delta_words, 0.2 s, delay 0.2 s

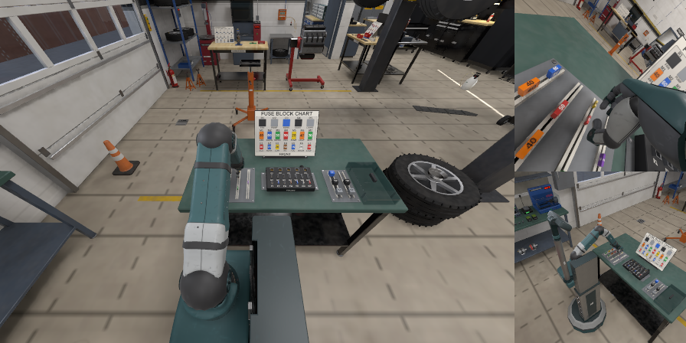R -113 766 711, 0 100 0, 3 0 100, 13, tips 17 27 106, 18 66 108, 6 44 74. Base. Head -90 47. Camera 817, 0 73 69, 100 0 0

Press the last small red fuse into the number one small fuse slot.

R down 33 tipaway 0 open 1t500500500i501499500m500500500 B500500500
